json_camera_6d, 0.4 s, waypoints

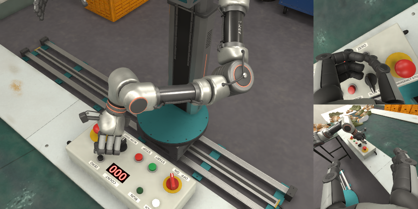R -310 -316 1025, 27 93 -24, -96 26 -11, 126, tips 0 -75 145, 23 74 147, 0 74 147, -23 74 147. L -170 138 956, -36 82 44, -31 -55 77, 0, tips 0 0 145, 23 -11 108, 0 -11 108, -23 -11 108. Camera 920, -1 -67 -74
{"right": {"position": [-0.310, -0.316, 1.025], "rotation": [0.036, -0.263, -0.964, -0.961, 0.255, -0.105], "gripper": 0.126, "thumb": [0.000, -0.075, 0.145], "index": [0.023, 0.074, 0.147], "middle": [0.000, 0.074, 0.147], "ring": [-0.023, 0.074, 0.147]}, "left": {"position": [-0.170, 0.138, 0.956], "rotation": [-0.880, -0.138, -0.454, -0.313, -0.550, 0.774], "gripper": 0.000, "thumb": [0.000, 0.000, 0.145], "index": [0.023, -0.011, 0.108], "middle": [0.000, -0.011, 0.108], "ring": [-0.023, -0.011, 0.108]}}

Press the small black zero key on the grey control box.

{"right": {"position": [-0.310, -0.316, 1.025], "rotation": [0.035, -0.263, -0.964, -0.961, 0.255, -0.105], "gripper": 0.126, "thumb": [0.000, -0.075, 0.145], "index": [0.023, 0.074, 0.147], "middle": [0.000, 0.074, 0.147], "ring": [-0.023, 0.074, 0.147]}, "left": {"position": [-0.173, 0.151, 0.968], "rotation": [-0.881, -0.133, -0.454, -0.313, -0.556, 0.770], "gripper": 0.000, "thumb": [0.000, 0.001, 0.145], "index": [0.023, -0.011, 0.109], "middle": [0.000, -0.011, 0.108], "ring": [-0.023, -0.011, 0.109]}}
